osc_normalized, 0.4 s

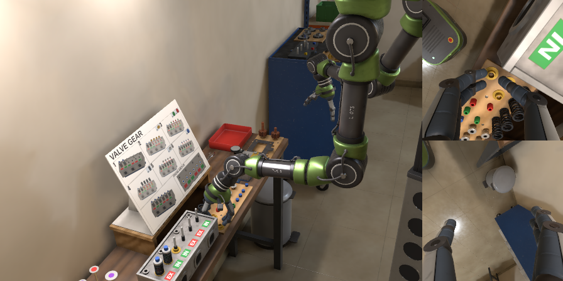R 559 -414 959, 27 -10 -96, 96 -1 27, 126, tips 0 -75 146, 12 74 147, -12 74 147. L 442 386 884, 2 2 -100, 69 72 2, 19, tips 0 18 145, 12 -18 146, -12 -18 146. Base. Camera -413 1164 1867, 64 -58 -50, -70 -71 -8

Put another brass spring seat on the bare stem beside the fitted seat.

[0.000, 0.000, 0.000, 0.000, 0.000, 0.000, -1.00, 0.000, 0.000, 0.000, 0.000, 0.000, 0.000, 0.000, 0.000, 0.000, 0.000, 0.003, -0.078, 0.000, 0.000, 0.000, 0.69, 0.000, 0.000, 0.000, 0.000, 0.000, 0.000, 0.000, 0.000, 0.000, 0.000, 0.000, 0.000]
